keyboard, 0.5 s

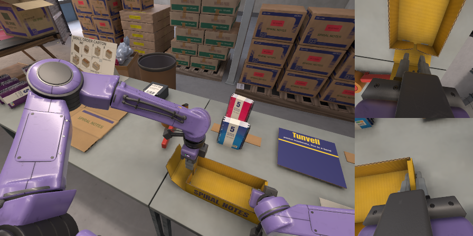R 301 600 249, 32 77 55, 90 -7 -43, 14. L 52 537 341, -1 100 1, -43 0 -90, 24. Base. Head 26 43. Camera 637, 0 68 74, 100 0 0

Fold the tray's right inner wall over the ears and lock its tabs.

R> d1 f7 x1
